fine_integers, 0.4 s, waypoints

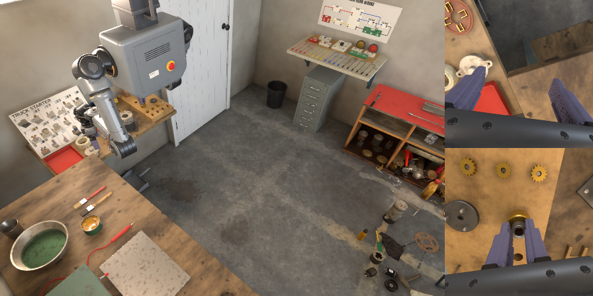R 500 -223 80, 0 0 -100, -25 97 0, 21. L 250 265 198, 0 0 -100, -87 50 0, 94. Base. Camera -979 651 1266, 44 -54 -72, -76 -64 1
50036,-22252,7962,3957,-31128,7,2096,25010,26501,19811,15680,-27218,9,9400,0,0,0

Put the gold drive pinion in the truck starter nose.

46853,-12960,17071,5534,-30921,2,21,24993,26515,19818,15680,-27219,10,9400,0,-1,0
